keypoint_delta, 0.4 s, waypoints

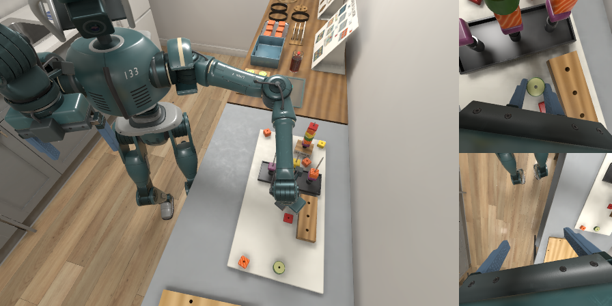R -307 367 275, 0 100 0, 98 0 18, 110. L 203 756 325, 27 93 26, 70 0 -72, 33. Base. Camera 1659, -1 81 58, 100 1 0

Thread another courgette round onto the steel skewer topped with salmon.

R500500500 L532418511488500522482500500 B500500500
